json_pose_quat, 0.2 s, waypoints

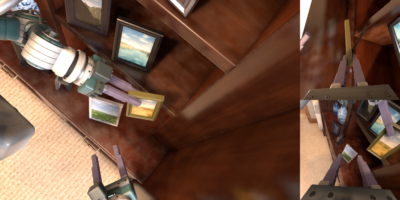R 350 -45 450, -12 75 -65, 93 32 20, 45. L 428 81 509, 81 -28 -51, 24 96 -14, 14. Camera 352 -85 1048, 19 28 -94, 98 -9 17
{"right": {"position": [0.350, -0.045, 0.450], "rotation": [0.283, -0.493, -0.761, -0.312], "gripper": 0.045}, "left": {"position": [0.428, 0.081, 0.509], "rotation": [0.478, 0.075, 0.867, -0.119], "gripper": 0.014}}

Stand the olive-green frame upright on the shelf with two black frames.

{"left": {"position": [0.463, 0.103, 0.517], "rotation": [0.485, -0.034, 0.871, -0.073], "gripper": 0.000}}
